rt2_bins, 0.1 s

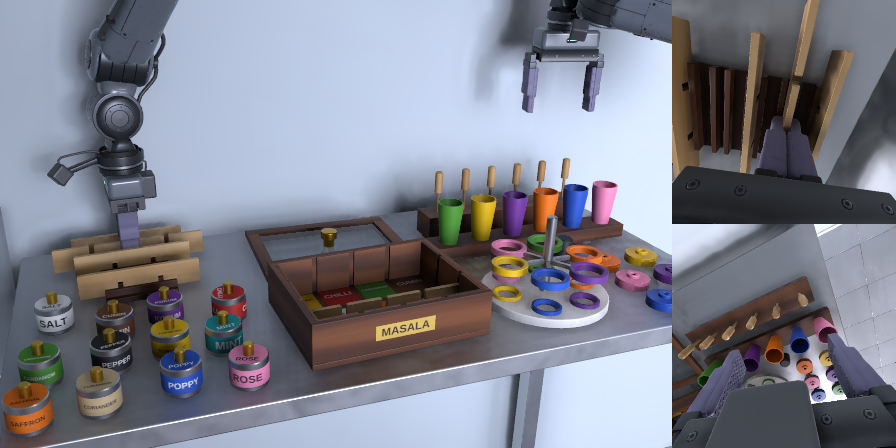R 377 -5 217, 0 0 -100, 0 -100 0, 94. L 250 700 34, 0 0 -100, 95 30 0, 5. Base. Camera -786 469 479, 92 -8 -37, -8 -100 0

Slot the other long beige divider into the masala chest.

0 128 128 128 128 128 128 0 128 128 137 128 128 128 254 128 128 128
